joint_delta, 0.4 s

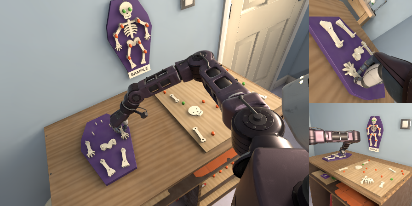R joints 81 79 -98 95 95 -34 -26, 496 -369 29, 11 -11 -99, 82 58 3, 2, tips 12 28 105, 13 49 105, 6 37 60, -8 34 53, -18 33 48. Torso joints 608. Base. Camera 218 84 640, 17 -70 -69, -99 -11 -13

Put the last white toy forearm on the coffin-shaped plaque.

R500500500500500500500507t500494500i499506500m500500500r500500500l501500500 B500500500
